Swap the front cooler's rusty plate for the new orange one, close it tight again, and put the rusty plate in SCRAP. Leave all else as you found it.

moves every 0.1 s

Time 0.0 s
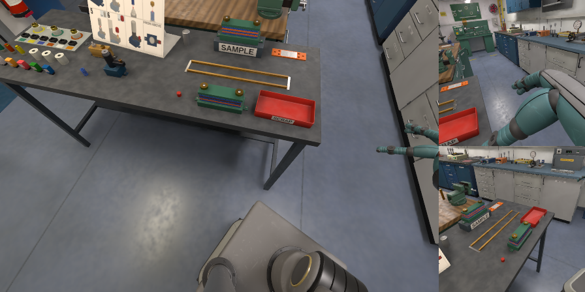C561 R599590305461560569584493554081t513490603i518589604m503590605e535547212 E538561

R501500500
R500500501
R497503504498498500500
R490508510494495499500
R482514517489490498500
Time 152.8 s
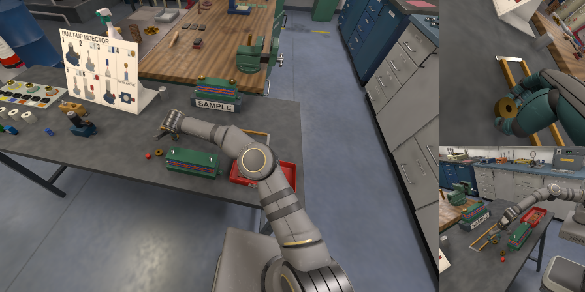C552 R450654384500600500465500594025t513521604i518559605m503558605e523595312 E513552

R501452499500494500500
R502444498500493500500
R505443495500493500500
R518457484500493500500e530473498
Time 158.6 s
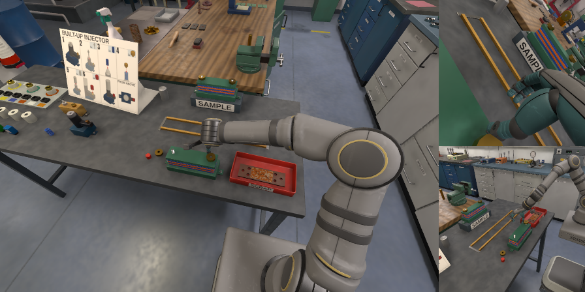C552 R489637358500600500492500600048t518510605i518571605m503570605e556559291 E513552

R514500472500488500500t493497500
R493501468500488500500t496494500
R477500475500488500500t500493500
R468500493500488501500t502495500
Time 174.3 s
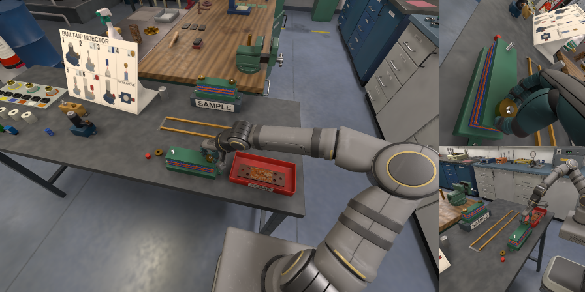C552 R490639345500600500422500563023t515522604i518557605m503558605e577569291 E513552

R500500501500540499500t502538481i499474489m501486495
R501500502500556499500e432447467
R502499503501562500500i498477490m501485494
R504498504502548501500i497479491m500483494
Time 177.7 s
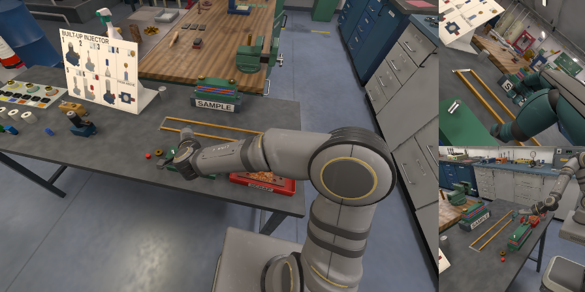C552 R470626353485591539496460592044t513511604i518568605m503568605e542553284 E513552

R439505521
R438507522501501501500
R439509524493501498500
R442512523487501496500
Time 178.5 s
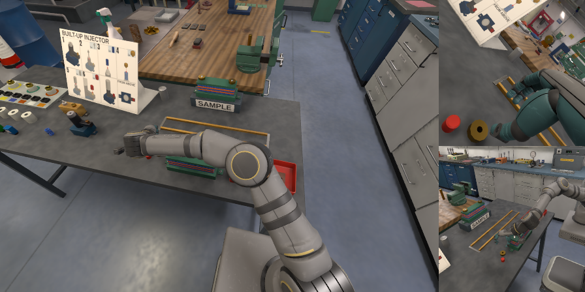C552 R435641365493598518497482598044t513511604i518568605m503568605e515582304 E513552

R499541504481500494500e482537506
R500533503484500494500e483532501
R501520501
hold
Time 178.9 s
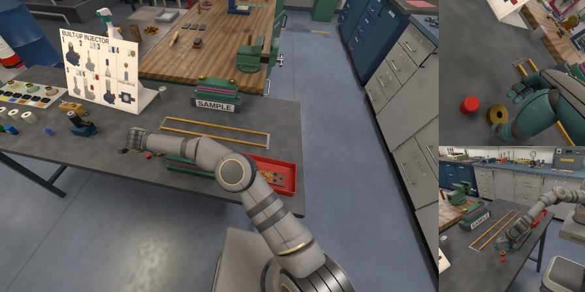C552 R435653365500600500496500600044t513511604i518568605m503568605e509594305 E513552

R501502500499500500500
hold
hold
R501499500
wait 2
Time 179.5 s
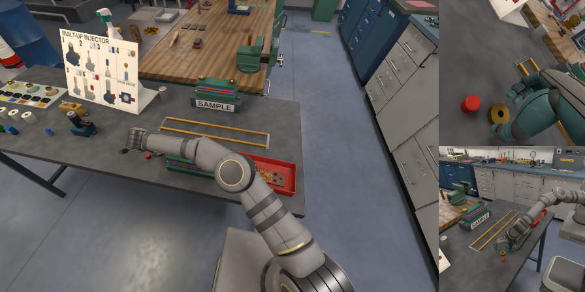C552 R435653365500600500496500600044t513511604i518568605m503568605e509595305 E513552

R502499500
hold
hold
hold
R501505500
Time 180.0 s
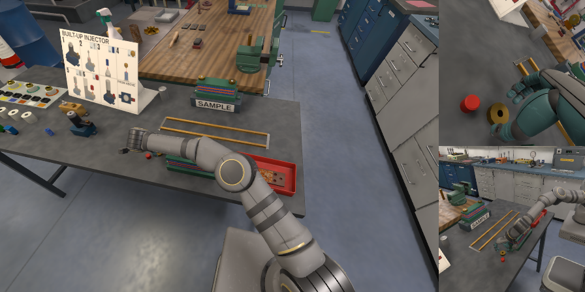C552 R435653365500600500496500600044t513511604i518568605m503568605e509594305 E513552

R502510500
R502513500
R502511500
R501507500
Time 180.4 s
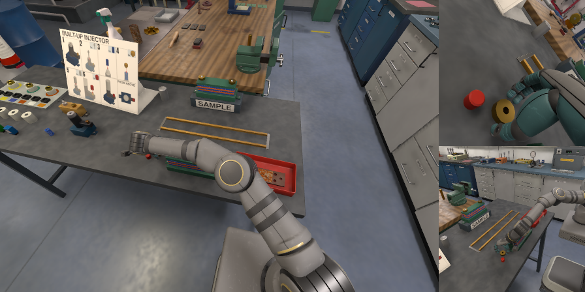C552 R435657365500600500496500600044t513511604i518568605m503568605e509596305 E513552

hold
hold
Rt500503500i500497500m500497500
Rt500508500i500491500m500492500
Rt500503500i500496500m500497500
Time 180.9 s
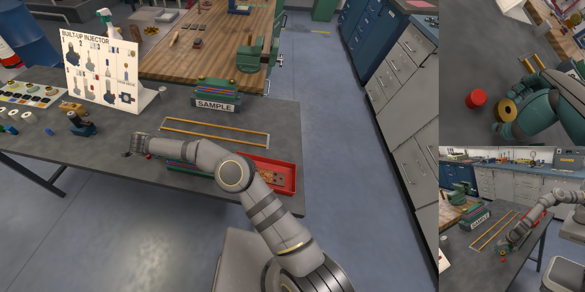C552 R435658365500600500496500600041t513513604i518566605m503566605e509596305 E513552

Rt500505500i500497500m500499500
Rt500501500i500499500m500498500
Rt500504500i500496500m500495500
Rt500504500i500496500
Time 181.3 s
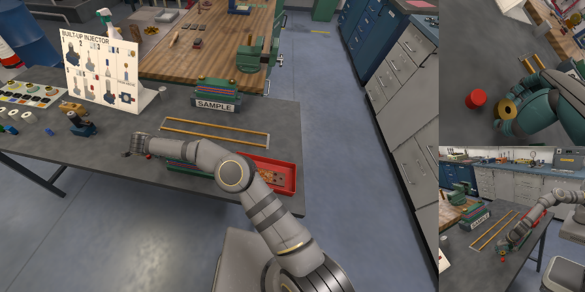C552 R435658365500600500496500600029t513518605i518560605m503560605e509596305 E513552

Rt500504500i500498500m500495500
Rm500500499
Rt501509498i499495499m500499499
R501500500t501514496i499492498m500497498
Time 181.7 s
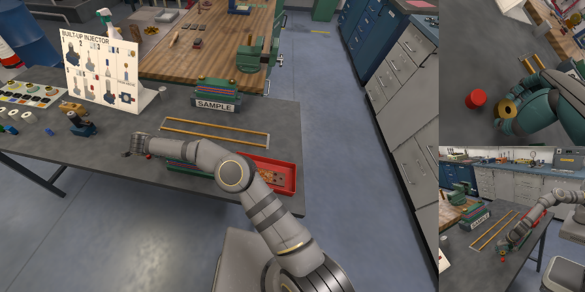C552 R435658365500600500496500600027t513520604i518560605m503559605e509596305 E513552

Rt501513497m500496499
Rt501513497i500490498m500495499
hold
hold
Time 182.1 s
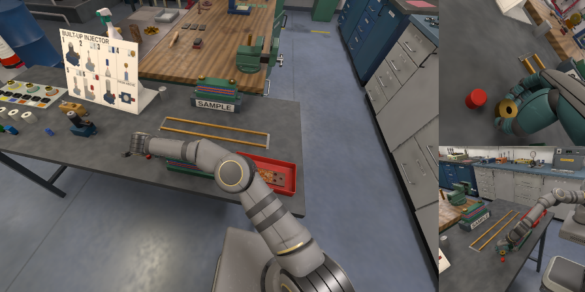C552 R435658365500600500496500600025t513520604i518558605m503558605e509596305 E513552

hold
R501490500500496500500t500511497i499493498
R501479500500492500500t500508498i499495499m501497499
R501465500500486500500
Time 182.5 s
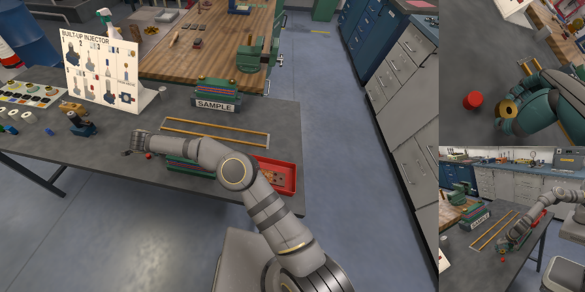C552 R435654365500600500490500600026t513520604i518558605m503559605e510594306 E513552

R502457500500483500500
R507454497500480500500t501510498i500494499m500496499e527476505
R514456493500479500500t501512497i500493498e535475506
R524464486500478500500t501513497i500492498m500495499
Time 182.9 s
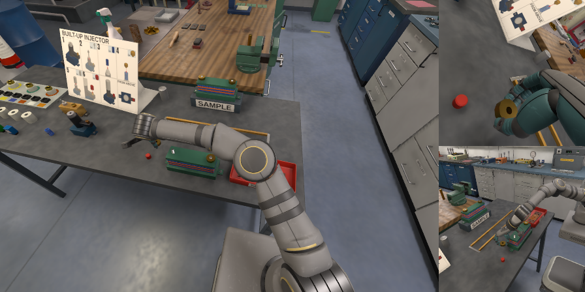C552 R438638364500600500467500594025t513520604i518558605m503559605e519586307 E513552

R533473480500478500500
R539481476499479500500
R540485476499480500500
R534493480499483500500e545487497
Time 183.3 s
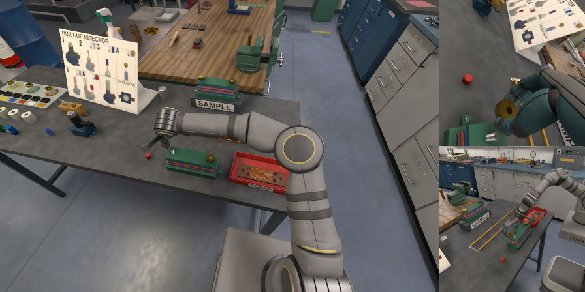C552 R449632357500600500446500584025t513520604i518558605m503558605e538575307 E513552

R525499486499487500500e533495498
R514503492e518501500
hold
R502500499500499500500
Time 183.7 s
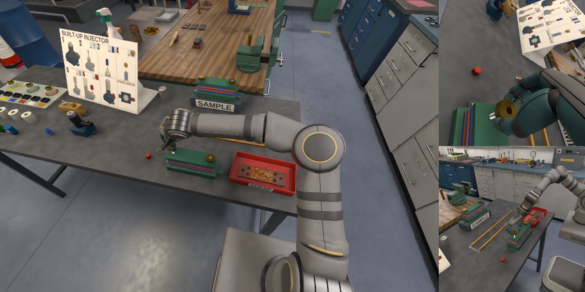C552 R455632353500600500437500578025t513520604i518558605m503558605e547574307 E513552

hold
hold
hold
R500501499501500500500
R500503499
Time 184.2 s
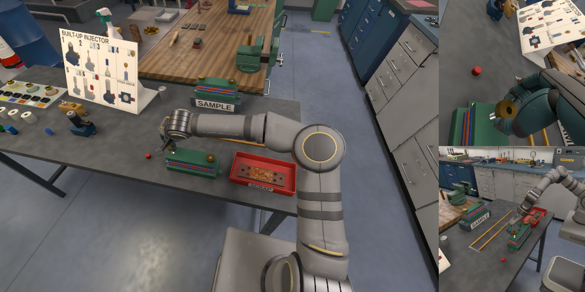C552 R455632353500600501436500577025t513520604i518558605m503558605e547574307 E513552

R500504499
R501506500501500500500
R501507500
R502509500
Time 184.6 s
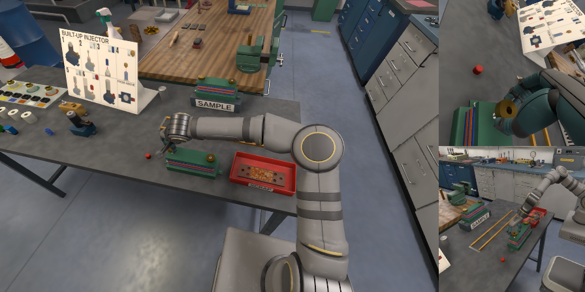C552 R455635353500600502436499577025t513520604i518558605m503558605e546574307 E513552

R501509500
R501506500
hold
hold
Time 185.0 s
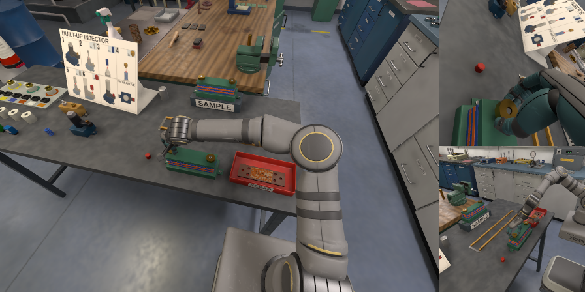C552 R455637353500600502436499577025t513520604i518558605m503558605e546575307 E513552

R501500500500521500500t501517496i499490498m500494498
R501500501500543500500t503530489i499482494m500489496e469488491
R500500501500558501500t505539481i499474489m501485494
R501500502501559501500t503530488i499481493m501489496
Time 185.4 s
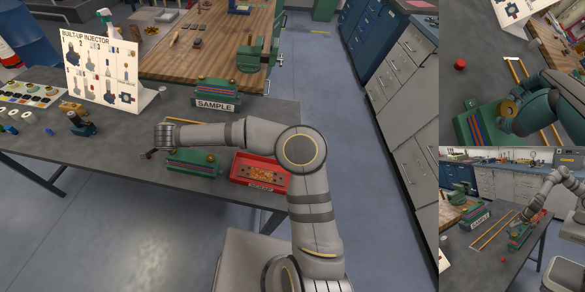C552 R454637353500600501480499598023t513522604i515557605m503558605e538572305 E513552

R502499501501542501500t501510498i501493499m500496499
R503499500501522500500t499499500i503501500m500501500
Rt499498500i501502500m500502500
Rt499498500i500502500m500502500
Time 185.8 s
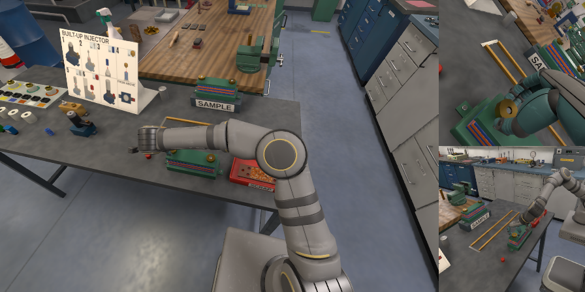C552 R455637353500600502508498600029t513519605i518560605m503560605e529572303 E513552

Rt499498500i500502500m500502500
Rt499494500i500506500m500505500
Rt500489500i500512500m500510500
Rt500491500i500509500
hold
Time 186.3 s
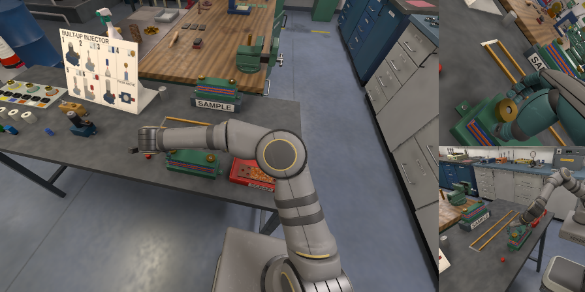C552 R455637353501600502508498600047t512510605i518570605m503569605e528572303 E513552

hold
hold
R501499501
R500499507499500501500
R499499513498499501500
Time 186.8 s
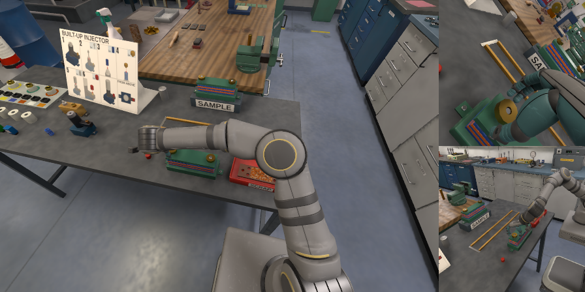C552 R455637354500600501508499600050t512508605i518571605m503571605e528573303 E513552

R491500519498496500500
R484500523499493500500
R489500527500491500500
R503499529501490500500t501505500e505512509
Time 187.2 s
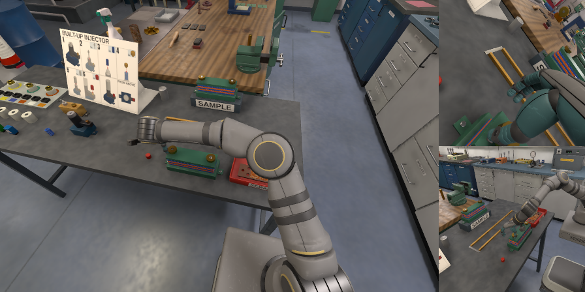C552 R450637361500600499501501600053t513505605i518571605m503571605e525578305 E513552

R519499521501489501500
R528499508501489501500t497504500
R527500490500489500500t492503500
R517500475500489500500t492499500
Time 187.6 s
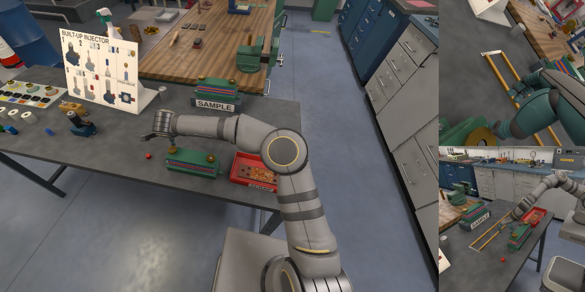C552 R457637365500600500489500599044t515514605i518571605m503571605e533576307 E513552

R498500469500488500500t494495500
R482500472500488500500t498493500
R471500487500489500500t501494500
R468500502500489500500t505496500
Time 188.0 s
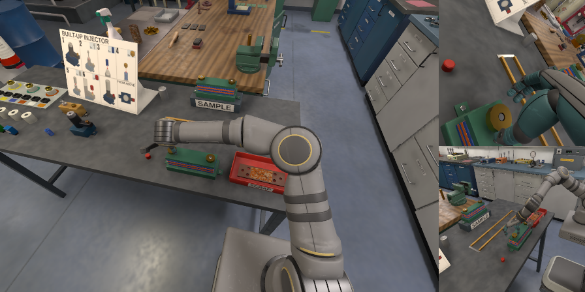C552 R453637357500600500475500597053t505506604i518571605m503571605e535573306 E513552

R476500519500489500500t507501500e484521510
R491500528500489500500t507506501e494521511
R510500527500490500500t503508500
R524499518500490500500t499508500
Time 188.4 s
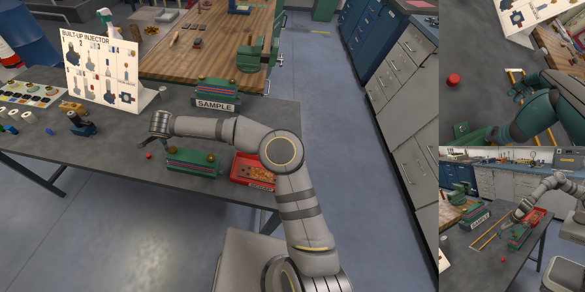C552 R448637363500600500463501593053t519505604i518571605m503571605e532580309 E513552

R529499501500489500500t495506500
R526500484500489500500t492500500
R510500471500489501500t493494500
R493500467500489500500t497491500
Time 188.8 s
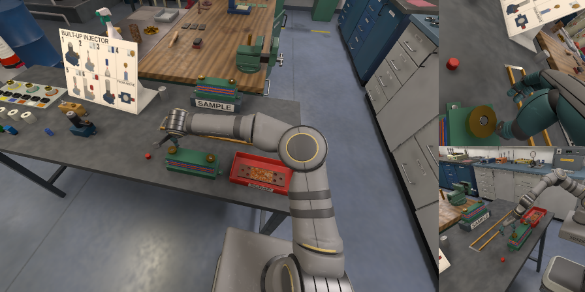C552 R456637361500600500451500587043t510516604i518571605m503571605e541576308 E513552

R477500476500489500500t500491501e493503502
R468500489500489500500t505493501
R471500508500489500500t508499501
R480500522500489501500t507505501
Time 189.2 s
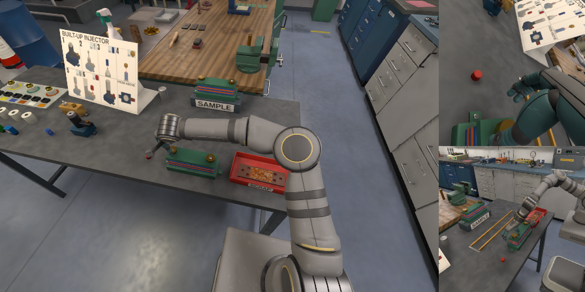C552 R447638356501600500440500580058t511500604i518571605m503571605e537579309 E513552

R499500528500489501500t504508501
R516500524500489501500t500509500
R528500510500489500500t496507500
R531500494500489500500t492502500e534499501
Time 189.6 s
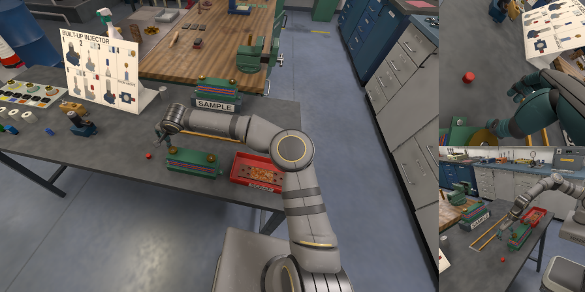C552 R449638364500600499430500572043t519515604i518571605m503571605e540584311 E513552

R521501477500489500500t492495500e529495498
R506501467500489500500t495490500e519495497
R486500469500489500500t499489500e500500500
R473499479500489500500t504492500
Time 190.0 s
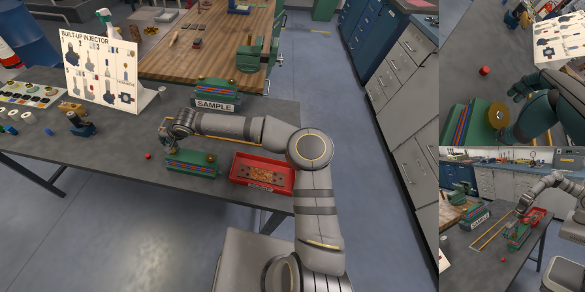C552 R452638356500600500421500562051t505507604i518571605m503571605e546582311 E513552

R469499497500489500500t507497501
R473499513500489500500t507503501
R489500525500489500500t503506501
R506501527500489500500t499508500
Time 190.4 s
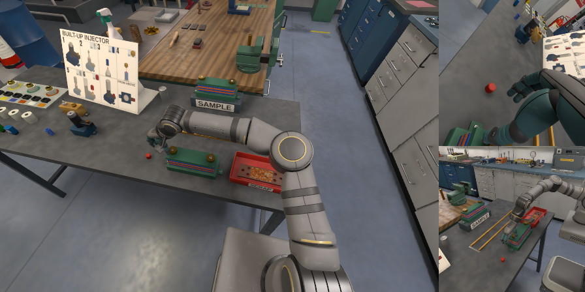C552 R443638357500600499414501551056t519502604i518571605m503571605e539588314 E513552

R523500518500489501500t494507500
R532500504500489500500t491502500
R529501485500489500500t491496500e532502501
R517501471500489500500t496491500e527500499
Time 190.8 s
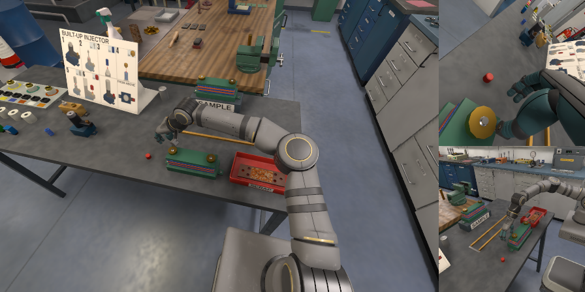C552 R451638360500600500408501539042t510516604i518571605m503571605e545591314 E513552

R497500467500489500500t500491500e509501500
R486499472500490500500t504493500
R497499487500493500500t506497501
R516499502t507502501
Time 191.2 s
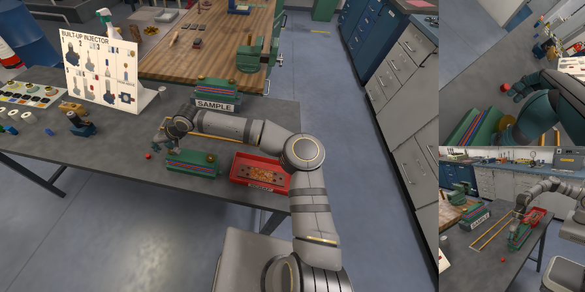C552 R450638351500600500404500528056t510502604i518571605m503571605e547591314 E513552

R522499508t505504501
R515499506t502504500
Rt500503500
hold
